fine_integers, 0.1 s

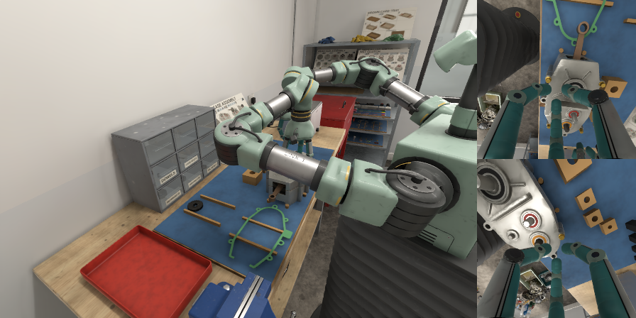R 530 -27 181, 0 0 -100, 77 -64 0, 20, tips 0 -18 146, 16 9 147, -16 9 147. L 389 96 182, 0 0 -100, 52 85 0, 21, tips 0 18 147, 16 -9 147, -16 -10 147. Base. Camera -47 655 567, 72 -51 -47, -60 -80 -6
53000,-2677,18125,28415,13376,57,2028,0,-1807,14628,1566,895,14669,-1578,929,14662,38887,9646,18211,-8529,-30226,32,2062,0,1814,14702,1579,-894,14677,-1600,-959,14708,0,0,0

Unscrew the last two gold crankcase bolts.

51880,-3079,18096,31070,4482,31,2055,0,-1780,14619,1635,971,14598,-1586,949,14659,40321,10181,18181,-17116,-26349,-86,2078,0,1823,14702,1621,-874,14698,-1630,-934,14732,-2,-13,-2
